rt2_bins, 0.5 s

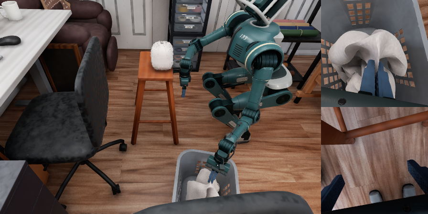R 415 35 443, 0 0 -100, 0 -100 0, 110. L 313 635 333, 28 43 -86, 85 -53 1, 2. Camera 614 1120 1342, -3 -71 -70, -100 2 3

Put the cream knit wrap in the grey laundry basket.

0 128 128 128 128 128 128 0 128 113 49 122 132 125 255
